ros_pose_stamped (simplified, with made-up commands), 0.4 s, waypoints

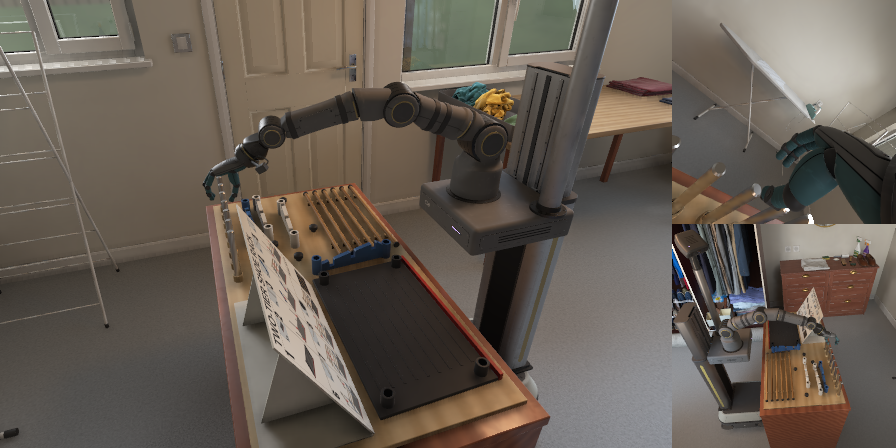R 744 -100 202, 20 -5 -98, 95 -25 20, 35, tips 13 15 104, 20 63 105, 5 63 105. Base. Camera 754 925 704, -25 -82 -51, -95 30 -2
pose: {position: {x: 0.7436, y: -0.1001, z: 0.2021}, orientation: {x: 0.789, y: 0.606, z: 0.062, w: 0.081}}
gripper: {position: 0.0350}
thumb: {thumb_x: 0.0127, thumb_y: 0.0155, thumb_z: 0.1042}
index: {index_x: 0.0198, index_y: 0.0630, index_z: 0.1049}
middle: {middle_x: 0.0052, middle_y: 0.0631, middle_z: 0.1049}
base: {forward: 0.0000, left: 0.0000, turn_left: 0.000}

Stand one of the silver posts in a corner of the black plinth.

pose: {position: {x: 0.7402, y: -0.0987, z: 0.1230}, orientation: {x: 0.789, y: 0.606, z: 0.062, w: 0.082}}
thumb: {thumb_x: 0.0128, thumb_y: 0.0152, thumb_z: 0.1043}
index: {index_x: 0.0198, index_y: 0.0631, index_z: 0.1049}
middle: {middle_x: 0.0052, middle_y: 0.0633, middle_z: 0.1049}
